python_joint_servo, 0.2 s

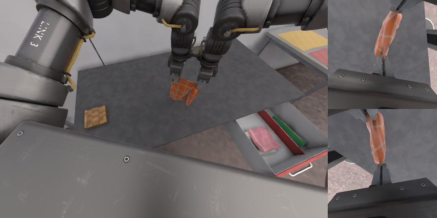R joints 113 10 -111 98 -69 19 94, 515 -79 996, 0 1 -100, 99 -10 0, 3. L joints 112 2 -112 89 -69 23 81, 528 37 995, 0 0 -100, -99 10 0, 4. Torso joints 724. Base. Head 12 60. Camera 116 14 1403, 49 10 -87, 21 -98 0
right.servo_j([1.966, 0.169, -1.946, 1.717, -1.206, 0.337, 1.640])
right.gripper.move(0.003)
left.servo_j([1.957, 0.043, -1.960, 1.560, -1.205, 0.393, 1.411])
left.gripper.move(0.004)
torso.move(0.724)
base.move(0.000, 0.000, 0.000)
head.move(0.210, 1.048)

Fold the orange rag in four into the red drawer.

right.servo_j([1.967, 0.169, -1.946, 1.719, -1.208, 0.336, 1.643])
right.gripper.move(0.000)
left.servo_j([1.958, 0.042, -1.959, 1.562, -1.206, 0.392, 1.411])
left.gripper.move(0.001)
base.move(0.000, 0.000, -0.126)
